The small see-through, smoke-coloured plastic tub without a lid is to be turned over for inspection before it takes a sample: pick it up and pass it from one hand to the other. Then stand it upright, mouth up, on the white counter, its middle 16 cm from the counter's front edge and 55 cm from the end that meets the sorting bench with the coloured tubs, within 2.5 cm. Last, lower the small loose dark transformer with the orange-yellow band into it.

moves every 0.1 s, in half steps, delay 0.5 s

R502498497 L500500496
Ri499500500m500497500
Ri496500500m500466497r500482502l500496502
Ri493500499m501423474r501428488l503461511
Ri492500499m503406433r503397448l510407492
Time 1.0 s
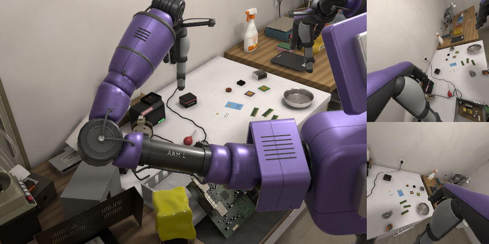C536 R609708643500600500494500600168t526482716i537682718m507683719r478684713l451681680e729661605 L486697603500600500506500400168t526519716i537318718m507317719r478316713l451319680e435681472

Ri494501499m503434426r504414407l513395443
Rm503473448r503462421l509434421
Ri499500500m501494480r502494459l502483439
Rm501498489l500501477
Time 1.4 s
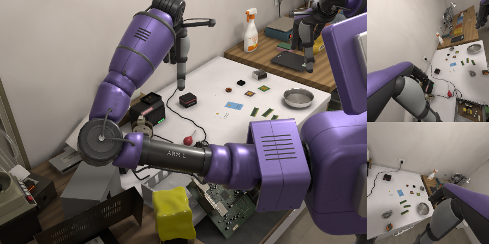C536 R609708643500600500494500600163t526482716i534682718m507660718r478672714l451677682e730661605 L486698603500600500506500400168t526519716i537318718m507317719r478316713l451319680e435681472

Rm500500492r500500497l500503492
Rr500500498l501501495
Rl501500497
Rl501500498 Li502500500m501500500r500523502l501506503
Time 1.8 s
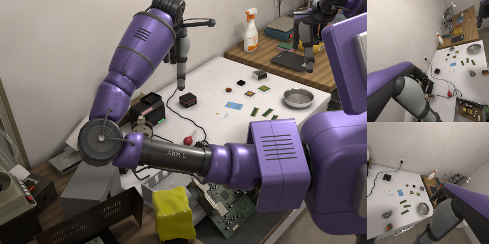C536 R609708643500600500494500600122t526481716i527683717m510576639r482570622l463565621e729661605 L486698603500600500506500400168t526519716i537318718m507317719r478316713l451319680e435681472

Li503500500m502500500r500568488l504547512
Li504500500m503500500r503605443l511597488
Lm503500500r505585413l512602438
Lr503539422l506559420
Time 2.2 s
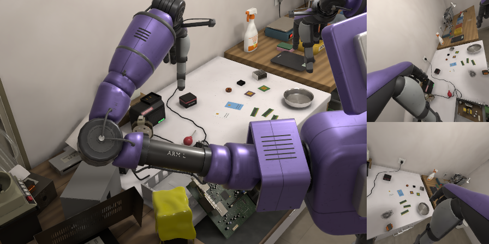C536 R609708643500600500494500600122t526481716i527683717m511576630r483570616l462568606e729661605 L486698603500600500506500400168t526519716i537318718m507317719r478316713l451319680e435681472

Lr501505460l502513441
Lr500499488l501499481
Lr501500496l501500496
L498500496t500497501i500506501m500503500r501500498l501499496
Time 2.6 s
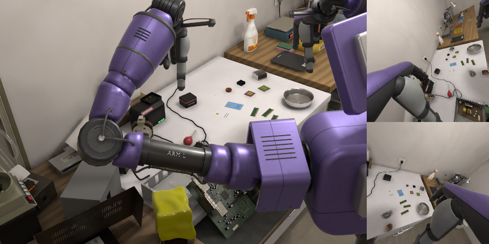C536 R609708643500600500494500600122t526481716i527683717m511576630r483570616l463568605e730661605 L486698603500600500506500400168t526519716i540318718m510317719r480412677l459399682e435681472

L488506497499494502500t500489502i500515501m500512500
L473514497498488503500t500489501m500512500
L456526498497480505500t500488500i500511500m500512500
L442536498493474507500t500490500i500511500m500512500
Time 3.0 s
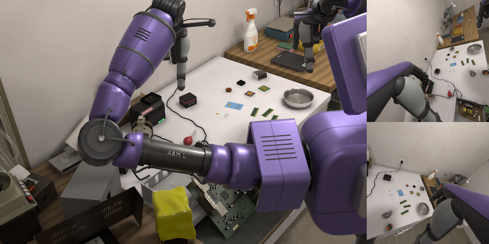C536 R609708643500600500494500600122t526481716i527683717m511576630r483570616l463568605e730661605 L486698603500600500506500400168t526519716i541318718m511317719r482430618l463433609e435681472

L432544499492470509500t500488500i500510500m500512500
L423548501492466512500t500494500i500504500m500505500
L421550502491464513500t500496500i500502500m500505500
L419550500491464513500t500501500i501500500m500501500
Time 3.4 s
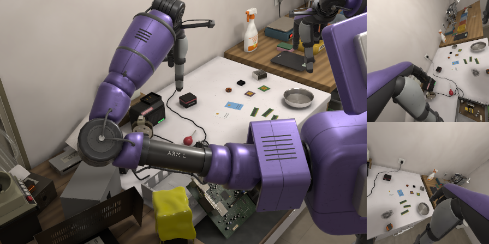C536 R609708643500600500494500600122t526481716i527683717m511576630r483570616l463568605e730661605 L482700603498600499512499401151t526507718i541333720m511329719r483430616l463432605e435681472

L419548500491464513500t500493501i500504500m500504500r499499498l500499498
L419548500491464513500t500498500i500501500m500502500r499500500l500500499
L419548500490464515500t500494500i500502500m500504500r500500499l500500499
L419550500492466516500t500486500i500507500m500508499r500499496l501499496
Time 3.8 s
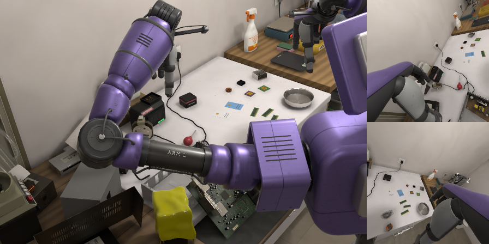C536 R609708643500600500494500600122t526481716i527683717m511576630r483570616l463568605e730661605 L467710604494600493535495406129t527496718i541342720m511340719r483430616l463432605e435681472

L418550502493466515500t499500500i500501500m500501500r500500501l501500500
L416550501493466515500i500497500m500497501r500500502
L418548502493464515500i500495500m500495501
L420550503495464516500l500500501
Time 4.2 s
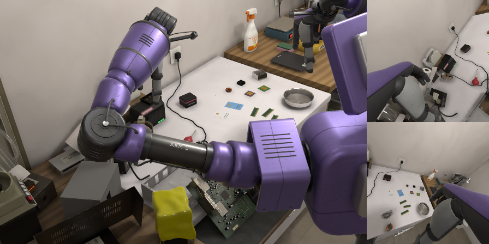C536 R609708643500600500494500600122t526481716i527683717m511576630r483570616l463568605e730661605 L450721605491598483559491420122t527492718i541345720m511344719r482430615l463432604e437674473

L420550503495466516500
L418550502495468516500t501501500
L425544502496470514500
L437538502497474512500
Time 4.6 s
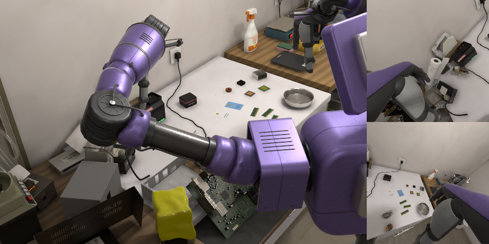C536 R609708643500600500494500600122t526481716i527683717m511576630r483570616l463568605e730661605 L432732605490596473578491439119t526490718i541345720m511345720r483430615l463432604e440666479

L455526500498482511500
L471516498499490509500
L483506496502496508500
L493502496501498506500
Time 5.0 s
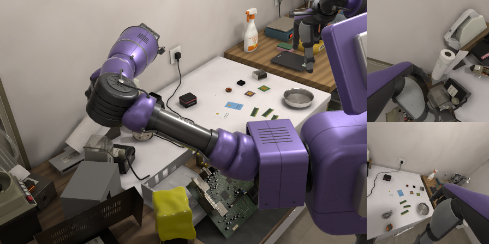C536 R609708643500600500494500600122t526481716i527683717m511576630r483570616l463568605e730661605 L415742606491593464592494462122t526492718i541344720m511344720r483430616l463432604e444659491

L498498496
hold
hold
hold
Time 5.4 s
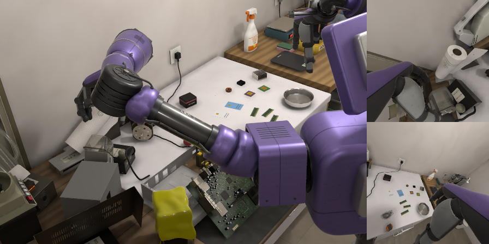C536 R609708643500600500494500600122t526481716i527683717m511576630r483570616l463568605e730661605 L406748607492591460597498475122t526492718i541344720m511344720r483430616l463432604e446658501

hold
hold
hold
L501496491
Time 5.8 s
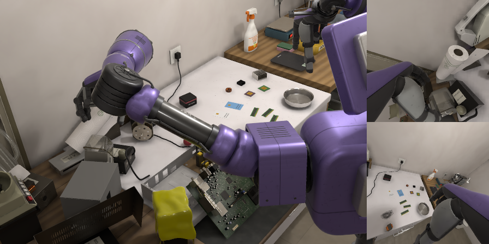C536 R609708643500600500494500600122t526481716i527683717m511576630r483570616l463568605e730661605 L406748607490591460597499475122t526492718i541344720m511344720r483430616l463432604e446658502

L501494491
hold
L499496494
hold
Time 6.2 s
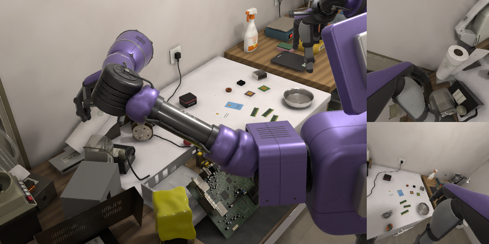C536 R609708643500600500494500600122t526481716i527683717m511576630r483570616l463568605e730661605 L406748607490591460597499475122t526492718i541344720m511344720r483430616l463432604e446658502

hold
hold
hold
hold
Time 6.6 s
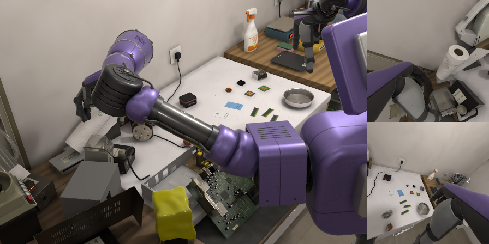C536 R609708643500600500494500600122t526481716i527683717m511576630r483570616l463568605e730661605 L406748606490591460597500475122t526492718i541344720m511344720r483430616l463432604e446658501

hold
hold
hold
hold
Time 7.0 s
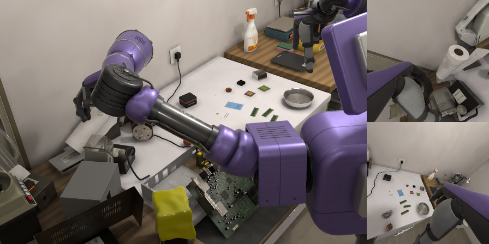C536 R609708643500600500494500600122t526481716i527683717m511576630r483570616l463568605e730661605 L406748606490591460597499475122t526492718i541344720m511344720r483430616l463432604e446658502

hold
hold
hold
hold
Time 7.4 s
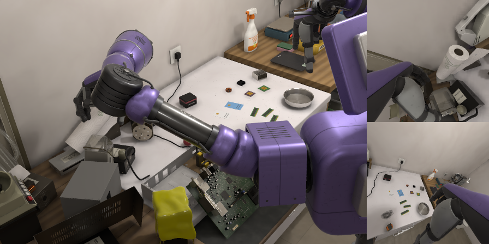C536 R609708643500600500494500600122t526481716i527683717m511576630r483570616l463568605e730661605 L406748606490591460597499475122t526492718i541344720m511344720r483430616l463432604e446658502

hold
hold
hold
hold
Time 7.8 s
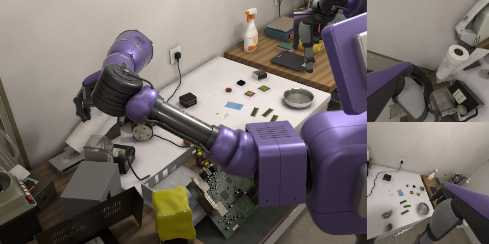C536 R609708643500600500494500600122t526481716i527683717m511576630r483570616l463568605e730661605 L406748606490591460597499475122t526492718i541344720m511344720r483430616l463432604e446658502

hold
hold
hold
hold
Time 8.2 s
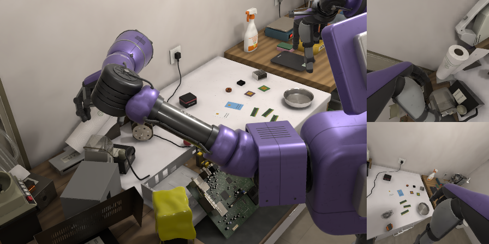C536 R609708643500600500494500600122t526481716i527683717m511576630r483570616l463568605e730661605 L406748606490591460597499475122t526492718i541344720m511344720r483430616l463432604e446658502

hold
hold
hold
hold
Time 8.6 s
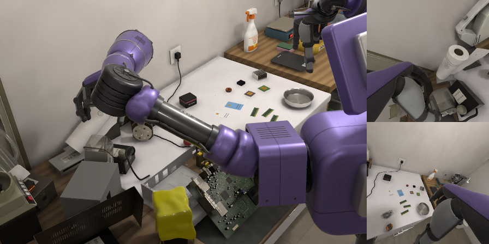C536 R609708643500600500494500600122t526481716i527683717m511576630r483570616l463568605e730661605 L406748606490591460597499475122t526492718i541344720m511344720r483430616l463432604e446658502

hold
hold
hold
L496514491i500502500m500502500
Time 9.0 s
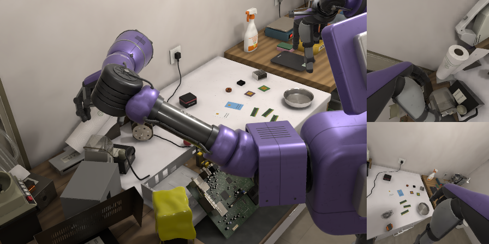C536 R609708643500600500494500600122t526481716i527683717m511576630r483570616l463568605e730661605 L406748606490591460597499475122t526492718i541344720m511344720r483430616l463432604e446658502

L494532484t500497500i500504500m500505500
L489554476500502500500i500504500
L484564473i500504500m500505500
L485564471499502497500t500497500i500503500
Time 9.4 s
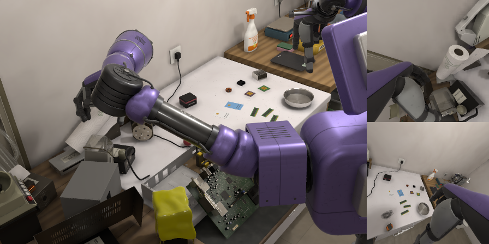C536 R609708643500600500494500600122t526481716i527683717m511576630r483570616l463568605e730661605 L406748606490591460597499475122t526492718i541344720m511344720r483430616l463432604e446658502

L487558473
L492548476t500497500
L493542477499500502500t500502500i500499500
L495532478t500496500i500503500m500503499r500500499l501500499
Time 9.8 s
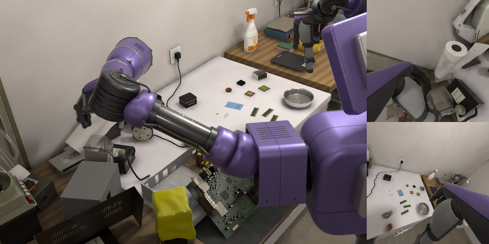C536 R609708643500600500494500600122t526481716i527683717m511576630r483570616l463568605e730661605 L404757604490591460597500474116t527490718i541348720m511348720r483430616l463432604e444661500

L496526481t500498500i500501500m500500499r499500500l501500500
L497512486t500495500i500502500m500503500r500500499l500500499
L498500492t500499500i500499500m500498501r500500501l500500501
hold
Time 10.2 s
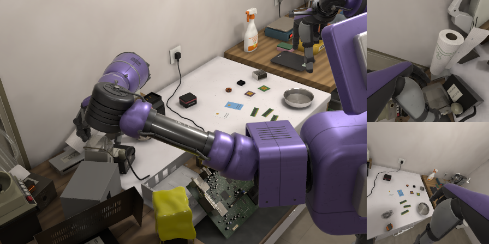C536 R609708643500600500494500600122t526481716i527683717m511576630r483570616l463568605e730661605 L402769599491591460596498473111t527487718i541350720m511351720r483430616l463432604e440668497

Lm500498500
hold
hold
hold
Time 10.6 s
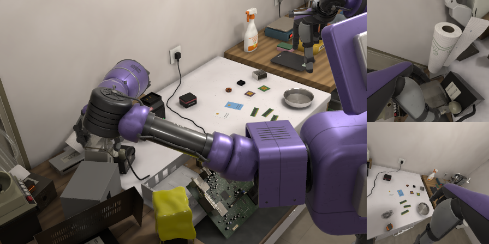C536 R609708643500600500494500600122t526481716i527683717m511576630r483570616l463568605e730661605 L401774597490591460596499473106t527485718i541352720m511353719r483430615l463432604e438671495

L498496492
hold
hold
hold
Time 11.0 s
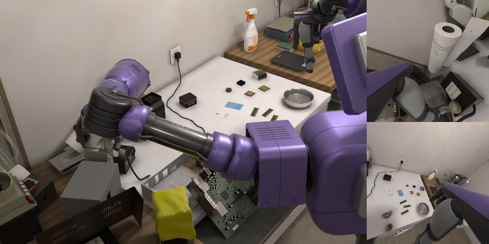C536 R609708643500600500494500600122t526481716i527683717m511576630r483570616l463568605e730661605 L401774597490591459596499473107t527485718i541351720m511351720r483430616l462432605e438671495

hold
hold
hold
hold
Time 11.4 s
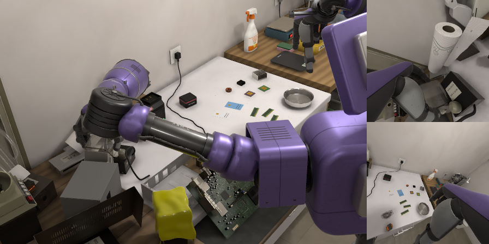C536 R609708643500600500494500600122t526481716i527683717m511576630r483570616l463568605e730661605 L401774597490591459596499473107t527485718i541351720m511351720r483430616l462432605e438671495

hold
hold
hold
hold
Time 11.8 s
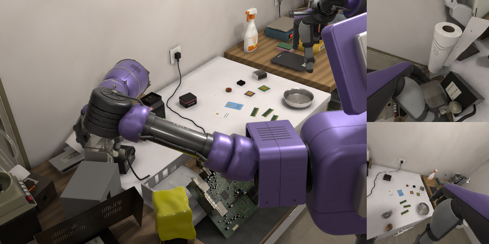C536 R609708643500600500494500600122t526481716i527683717m511576630r483570616l463568605e730661605 L401774597490591459596499473107t527485718i541351720m511351720r483430616l462432605e438671495

hold
hold
hold
hold
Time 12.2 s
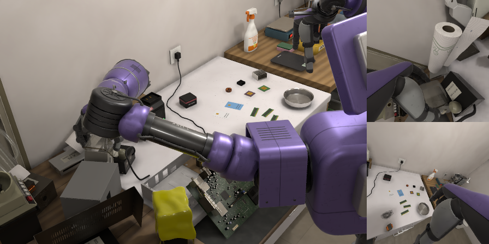C536 R609708643500600500494500600122t526481716i527683717m511576630r483570616l463568605e730661605 L401774597490591459596499473107t527485718i541351720m511351720r483430616l462432605e438671495

hold
hold
hold
hold
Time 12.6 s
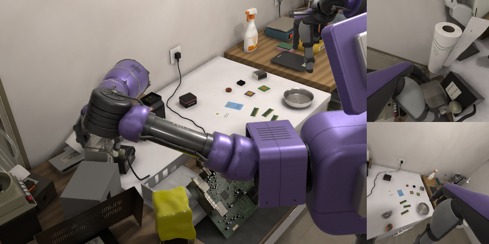C536 R609708643500600500494500600122t526481716i527683717m511576630r483570616l463568605e730661605 L401774597490591459596499473107t527485718i541351720m511351720r483430616l462432605e438671495

hold
hold
hold
hold
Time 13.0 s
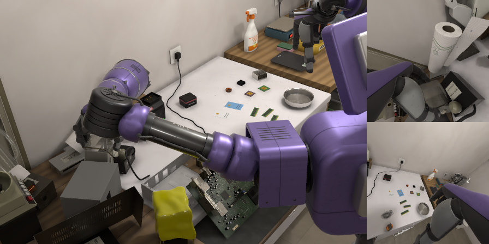C536 R609708643500600500494500600122t526481716i527683717m511576630r483570616l463568605e730661605 L401774597490591459596499473107t527485718i541351720m511351720r483430616l462432605e438671495

hold
hold
hold
hold
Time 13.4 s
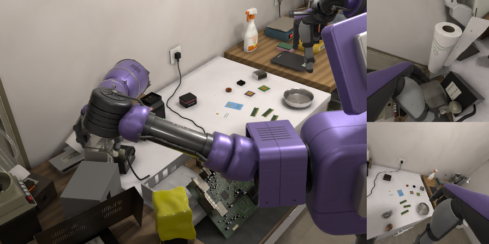C536 R609708643500600500494500600122t526481716i527683717m511576630r483570616l463568605e730661605 L401774597490591459596499473107t527485718i541351720m511351720r483430616l462432605e438671495

hold
hold
hold
hold
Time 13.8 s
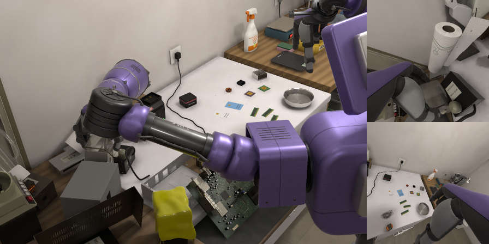C536 R609708643500600500494500600122t526481716i527683717m511576630r483570616l463568605e730661605 L401774597490591459596499473107t527485718i541351720m511351720r483430616l462432605e438671495

Lt500497500i500504500m500505500
hold
Lt500497500i500505500m500505500
Lt499497500i500505500m500505500
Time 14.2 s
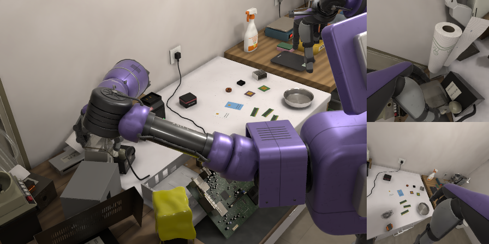C536 R609708643500600500494500600122t526481716i527683717m511576630r483570616l463568605e730661605 L401774597490591459596499473107t527485718i541351720m511351720r483430616l462432605e438671495

Lt499497500i500505500m500505500
Lt500497500i500505500m500505500
Lt500497500i500505500m500505500
Lt500496500i500505500m500505500
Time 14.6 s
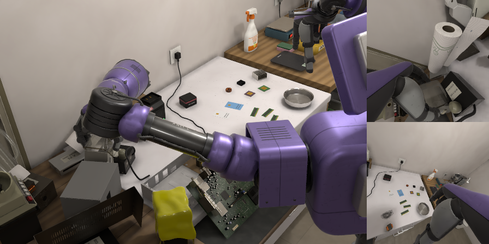C536 R609708643500600500494500600122t526481716i527683717m511576630r483570616l463568605e730661605 L401774597490591459596499473101t527482718i541355720m511355720r483430616l462432605e438671495

Lt500496500i500505500m500506500
Lt500496500i500505500m500506500
Lt500496500i500505500m500506500
Lt500495500i500505500m500506500
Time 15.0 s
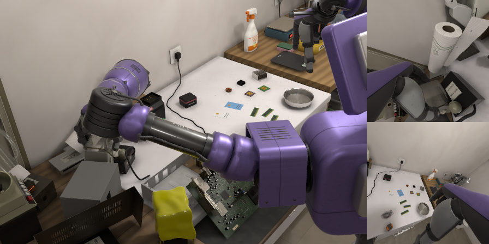C536 R609708643500600500494500600122t526481716i527683717m511576630r483570616l463568605e730661605 L401774597490591459596499473092t526479718i541361720m511361720r483430616l462432605e438671495

Lt500500499i500506500m500501500
Li500506500
Lt500498500i500501500m500502499
Lt500492500m500504499r500500498l501500498
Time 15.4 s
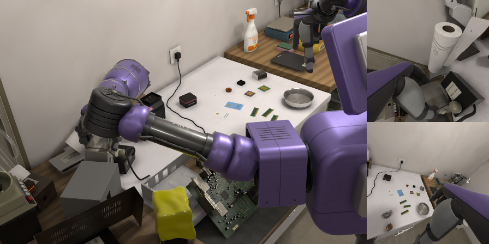C536 R609708643500600500494500600122t526481716i527683717m511576630r483570616l463568605e730661605 L401774597490591459596499473081t526475718i541367720m511368720r483430616l462432605e438671495

Lt500488499i500501499m500505498r500500495l501499495
L499496494t501488499i500504499m500506499r500500495
Lr500500495l501499496
Lt500491499r500500495l501499496
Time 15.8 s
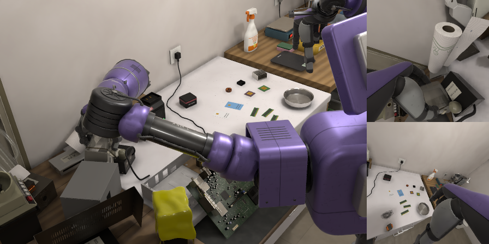C536 R609708643500600500494500600122t526481716i527683717m511576630r483570616l463568605e730661605 L401774597490591459596499473078t526476717i541373720m511369720r483430616l462432605e438671495

Lr500499495l501499496
Lr500499495l501499496
Lt500490499r500499495l500499496
hold
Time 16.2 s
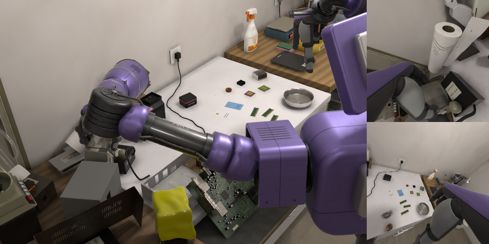C536 R609708643500600500494500600122t526481716i527683717m511576630r483570616l463568605e730661605 L401774597490591459596499473076t527473718i542372719m511370719r483430611l463431600e438671495

Lr499499495l500499496
hold
Lr499498497l500499497
hold
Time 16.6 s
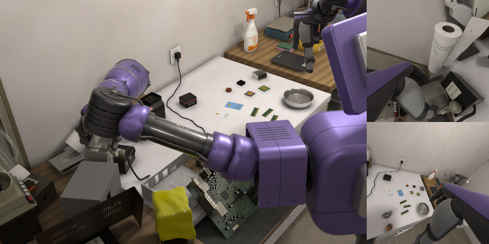C536 R609708643500600500494500600122t526481716i527683717m511576630r483570616l463568605e730661605 L401774597490591459596499473076t527473718i542372719m511370720r483429605l463429595e438671495

Lr500497498l500499499
hold
hold
hold
